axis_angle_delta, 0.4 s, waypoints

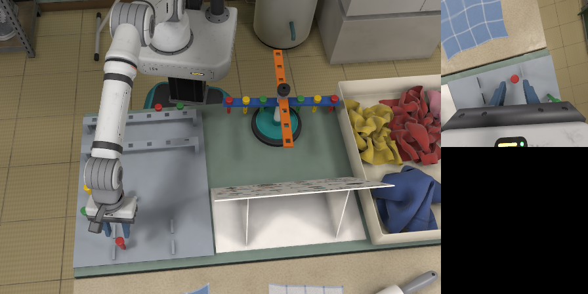R 810 14 115, 25 2 -97, 5 -100 0, 37. Camera 1157 313 1208, -50 -6 -87, -13 99 1

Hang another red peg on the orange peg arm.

position: 0.9 0.0 -3.5; rotation: -0.53 -0.84 -0.10 0.5
